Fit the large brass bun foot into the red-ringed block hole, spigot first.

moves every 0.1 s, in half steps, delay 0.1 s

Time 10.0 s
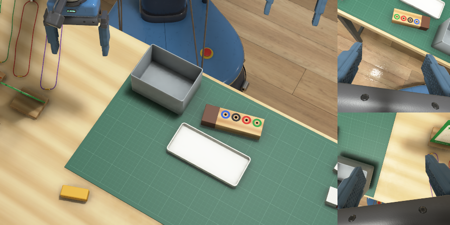C563 R457744412502595469400504506094e450711506 L568743433483578440403498524094e552711543

hold
R500506500 L500506500
R500520500e500518500 L500520500e500518500
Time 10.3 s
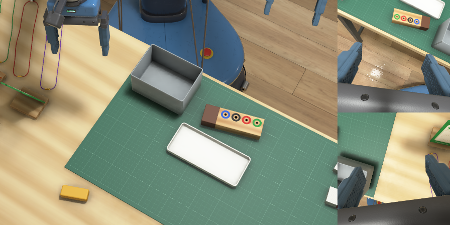C563 R457745412502595469400504506094e450711506 L568744433483578440403498524094e552711543

R500534502e500536500 L500534500e500536500
R500540502e500542500 L500540500e500542500
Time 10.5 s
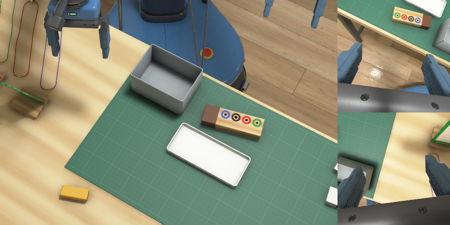C563 R457749412502595469400504506094e450715506 L568748433483578440403498524094e552715543

R500536500e500540498 L500536500e500540500
R500524500e500530498 L500524500e500530500
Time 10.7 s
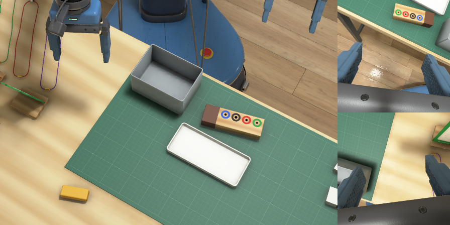C563 R457753412502595469400504506094e450720506 L568752433483578440403498524094e552720543

R500508500
hold
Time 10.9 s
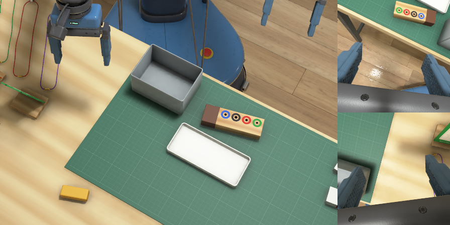C563 R457754412502595469400504506094e450722506 L568753433483578440403498524094e552722543

hold
hold
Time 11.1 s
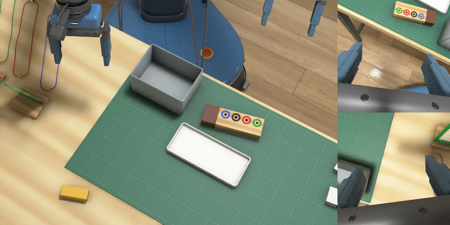C563 R457754412502595469400504506094e450721506 L568753433483578440403498524094e552721543

hold
R506502501501526492460
R514504503503552482460
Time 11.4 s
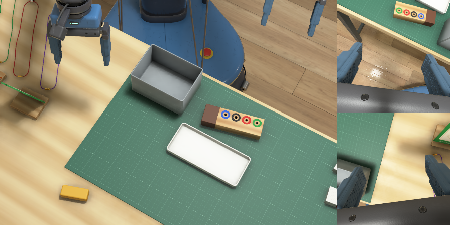C563 R457755412502595469400505509094e451721506 L568753433483578440403498524094e552721543

R518504503506572477460
R520506504507586473500
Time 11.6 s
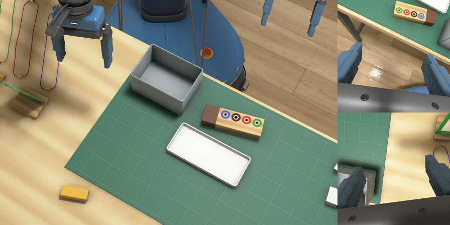C563 R459755412502596471406512532090e451721506 L568753433483578440403498524094e552721543

R522506504507590473460
R524506504507592475460
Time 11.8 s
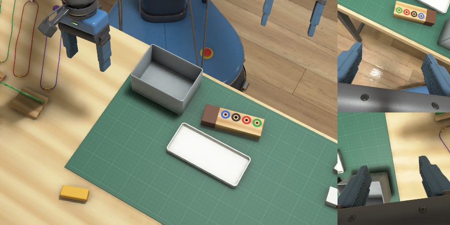C563 R461756413503596473424520562062e451721505 L568753433483578440403498524094e552721543

R521506506507592475460
R521506506507592475460
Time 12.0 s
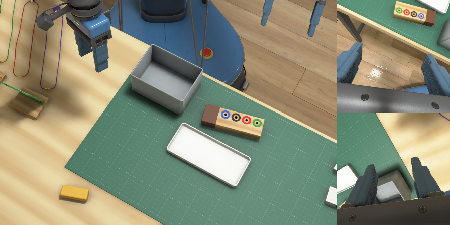C563 R464757413502597474453524585043e452721505 L568753433483578440403498524094e552721543

R522506504509594475464
R522506504508594477500
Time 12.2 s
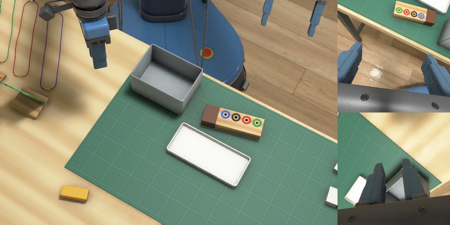C563 R466757414503597476489524596014e452721504 L568753433483578440403498524094e552721543

R521506506508594477500
R521506506508594479500
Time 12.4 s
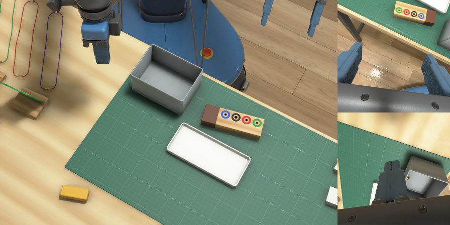C563 R468758414503598478526520594000e453721503 L568753433483578440403498524094e552721543

R522504504508594479500
R524504504508594479500
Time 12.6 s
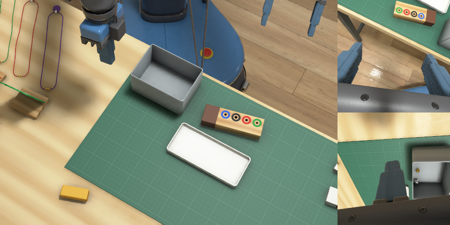C563 R471759415503598480559514579000e453721502 L568753433483578440403498524094e552721543

R522506504510594481500
R521506506509594483500
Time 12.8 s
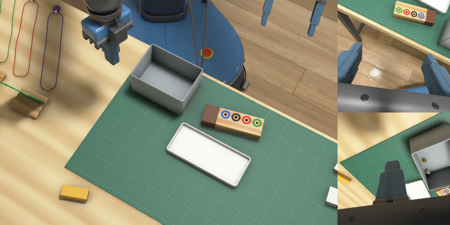C563 R473759415504598482585506553000e454720501 L568753433483578440403498524094e552721543

R521506506509594483500
R522506504509594483500
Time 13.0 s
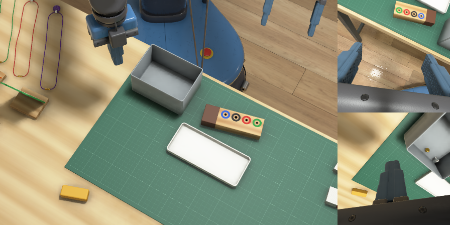C563 R476760416504599484598499520000e455720501 L568753433483578440403498524094e552721543

R524506504509596485500
R521506506508596487500
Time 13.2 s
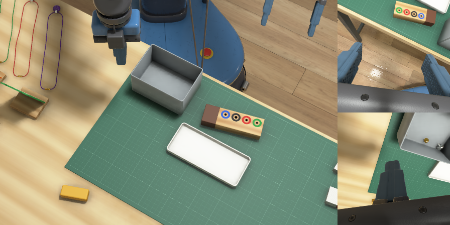C563 R478761416504599486598493483000e455720500 L568753433483578440403498524094e552721543

R521506506508596487500
R522506504510596488500
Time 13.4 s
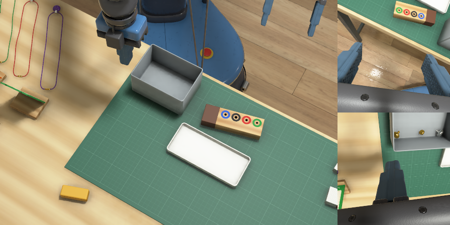C563 R481762417504599488585490448000e456720499 L568753433483578440403498524094e552721543

R522506504510596488500
R522506504510594490500
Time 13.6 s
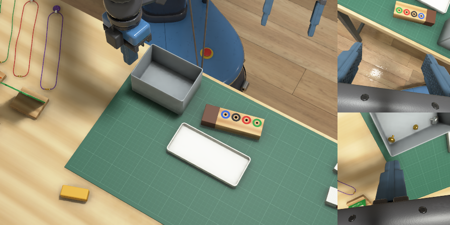C563 R483762418505599491560489420000e457719498 L568753433483578440403498524094e552721543

R521504506510596492500
R521504506510594492500
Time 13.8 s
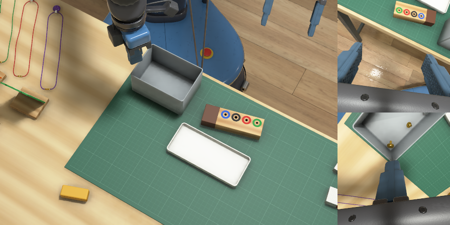C563 R486763418505600493527491404000e458719497 L568753433483578440403498524094e552721543

R519506506509588494500
R518504503509580496500
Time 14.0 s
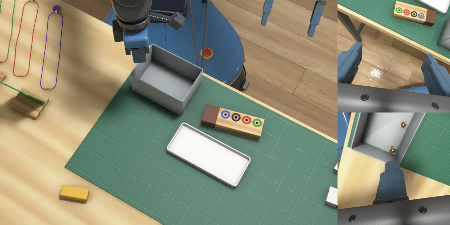C563 R488764419506600494491495401000e458719496 L568753433483578440403498524094e552721543

R516504503507562497500
R510502502505542497500
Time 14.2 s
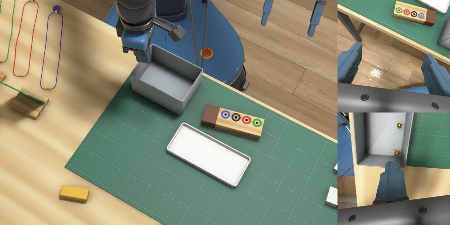C563 R490764419506600496463498407000e459718495 L568753433483578440403498524094e552721543

R504500501502522498500
hold
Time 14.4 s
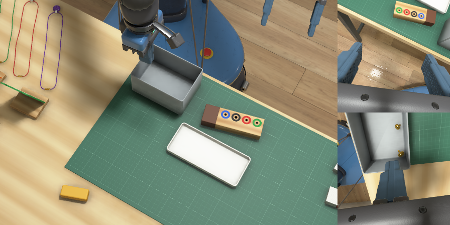C563 R491764419506600497451500413000e459718495 L568753433483578440403498524094e552721543

hold
R494520499502500502500
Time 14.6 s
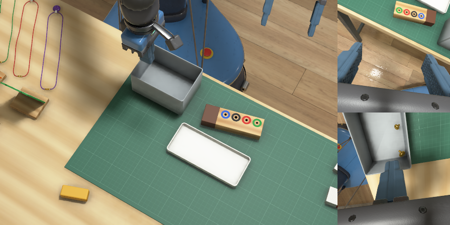C563 R491765419506600497450500413000e459718495 L568753433483578440403498524094e552721543

R487540495503500507500
R485556495504498509500
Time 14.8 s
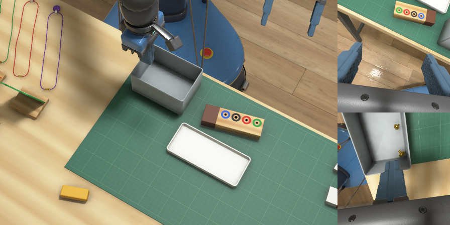C563 R490768419504600498450500413000e459718495 L568753433483578440403498524094e552721543

R489564496505498507500
R493566497
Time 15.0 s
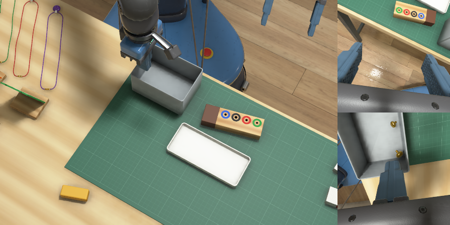C563 R488775419501600500451500413000e460718493 L568753433483578440403498524094e552721543

R498562500
R500550502
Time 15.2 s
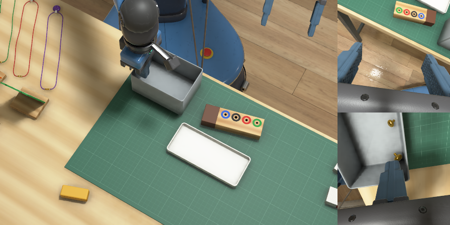C563 R488782418500600501451501413000e460717493 L568753433483578440403498524094e552721543

R500538500
R500522500
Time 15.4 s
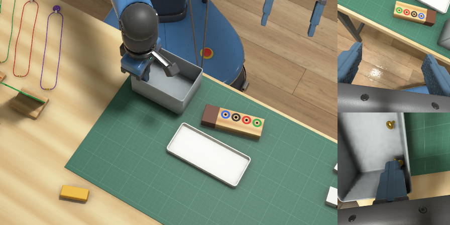C563 R488787418500600501451501413000e460717492 L568753433483578440403498524094e552721543

R502510500
R504504501
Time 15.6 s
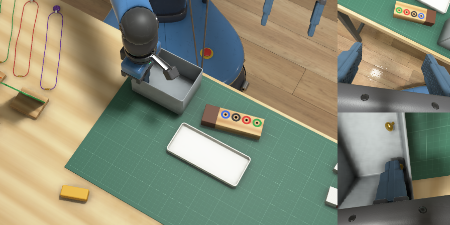C563 R488789418500600500451500413000e460717492 L568753433483578440403498524094e552721543

R508502501
R513502505
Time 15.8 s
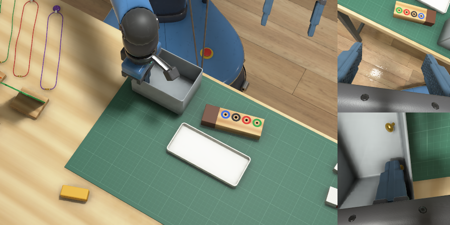C563 R488789418500600500451500413000e461717492 L568753433483578440403498524094e552721543

R519502506500500500500 L500500500
R522504504
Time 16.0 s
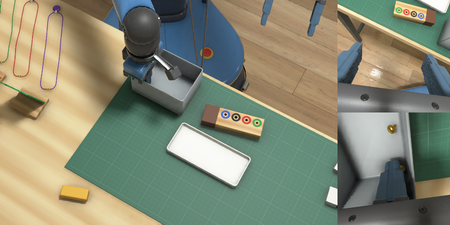C563 R490789419500600500451500413000e461717492 L568753433483578440403498524094e552721543

R524504504
R521502506
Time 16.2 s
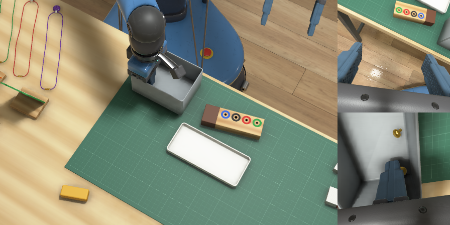C563 R492789419500600500451500413000e462717492 L568753433483578440403498524094e552721543

R518498503500498500500
R508490501500486502500
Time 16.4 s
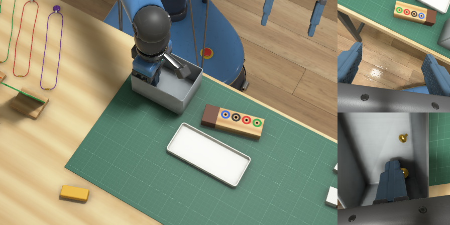C563 R495789420500600500451500413000e463717492 L568753433483578440403498524094e552721543

R500484500501470504529
R498486500501460506500
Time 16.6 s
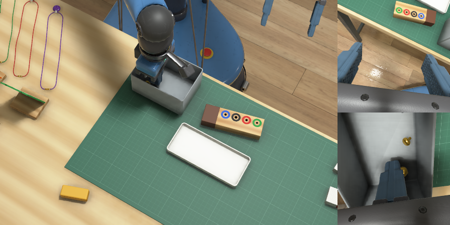C563 R495788420499600500458499409000e463716491 L568753433483578440403498524094e552721543

R500490498500456508500
R500494500502454509500
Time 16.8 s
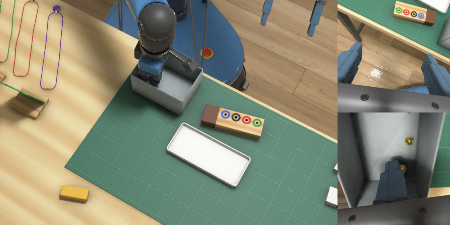C563 R495787420496600500473499404011e464716491 L568753433483578440403498524094e552721543

R498494500502452509500
R496494499500454508500
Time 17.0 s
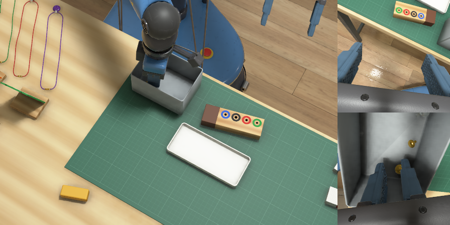C563 R495786419492600500491499400029e465716491 L568753433483578440403498524094e552721543

R498494498500456508500
R498496500501462506500
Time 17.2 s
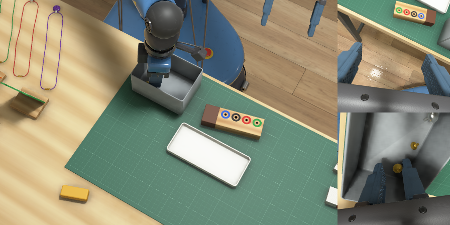C563 R495785419490599498509499400029e465716491 L568753433483578440403498524094e552721543

R498496500501470506500
R500498500499484504500
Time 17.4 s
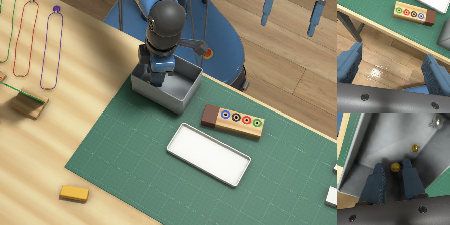C563 R494785419487599497523500403029e465716491 L568753433483578440403498524094e552721543

hold
R500500500500500500500
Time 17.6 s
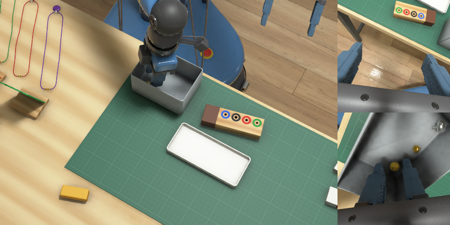C563 R495785419487599496528500404029e465716492 L568753433483578440403498524094e552721543

hold
R498502500500502500494
R496508499500506500500
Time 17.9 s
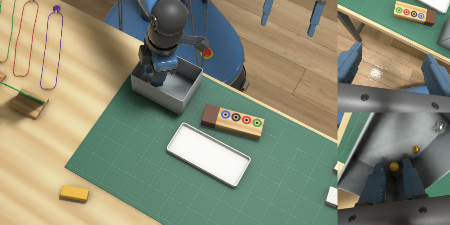C563 R495785419487599496528500404029e465716491 L568753433483578440403498524094e552721543

R496516499500508500500
R496520499500508500500
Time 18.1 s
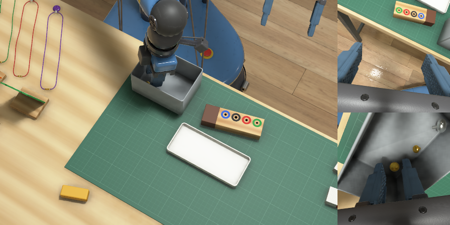C563 R494786419486599496525500403023e465716491 L568753433483578440403498524094e552721543

R494522499500508500500
R496522499
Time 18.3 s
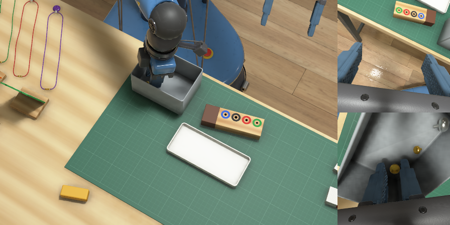C563 R494789419486599497522500402023e465716490 L568753433483578440403498524094e552721543

R498520500500502500500
R498514500
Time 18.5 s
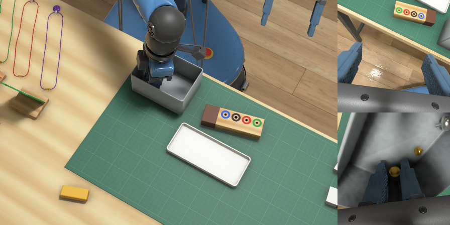C563 R493791419486599497521500402023e466715490 L568753433483578440403498524094e552721543

R498508500
hold
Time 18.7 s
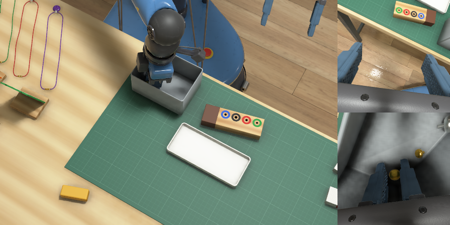C563 R493793419486599497520500402023e466715489 L568753433483578440403498524094e552721543

hold
R500498500500500500493
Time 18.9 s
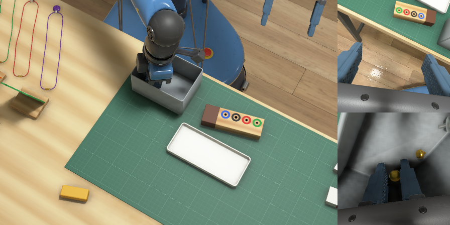C563 R493793419486599497520500402023e466715489 L568753433483578440403498524094e552721543

hold
hold
hold
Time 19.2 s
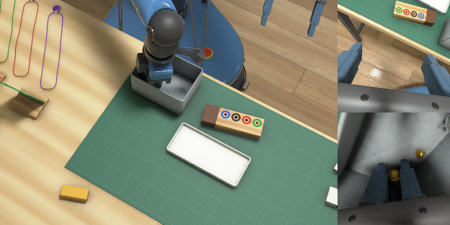C563 R493793419486599497520500402018e466715489 L568753433483578440403498524094e552721543

R502500500500500500493
hold
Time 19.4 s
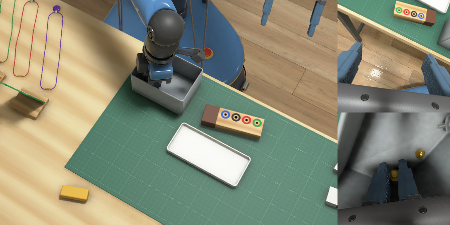C563 R493793419486599497520500402017e466715489 L568753433483578440403498524094e552721543

R500500500500500500493
R500500500500500500504
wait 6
R502476500
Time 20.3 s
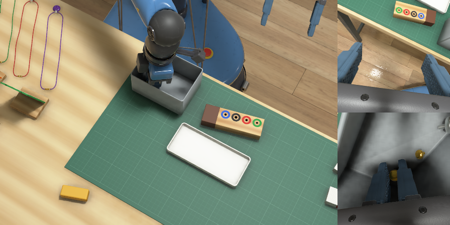C563 R493793419486599497520500402017e466715489 L568753433483578440403498524094e552721543

R506450499
R508432500
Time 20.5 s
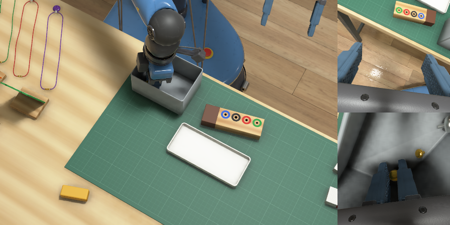C563 R493789418486599497520500402017e465716490 L568753433483578440403498524094e552721543

R512424500500500498500
R519428497499504494500
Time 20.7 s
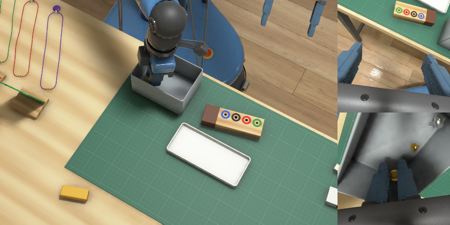C563 R495781418487599497520499402017e465716491 L568753433483578440403498524094e552721543

R526438493498510489500
R539454487495518481500
